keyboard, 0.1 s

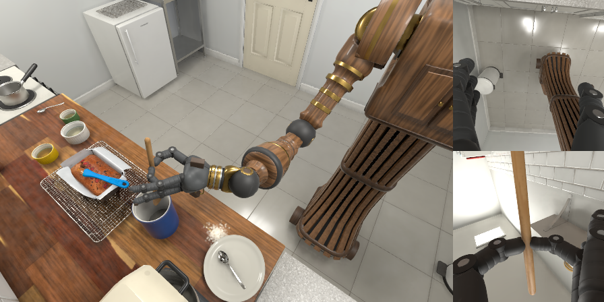R -194 455 324, -98 -15 11, -11 -1 -99, 4, tips 0 -13 128, 23 85 143, 0 9 130, -23 79 145. L 696 438 29, 0 100 0, -80 0 60, 126, tips 0 76 145, 23 -74 147, 0 -74 147, -23 -74 147. Camera 835, -1 78 63, 100 2 0

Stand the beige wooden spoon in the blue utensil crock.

R> a1 f11 x4
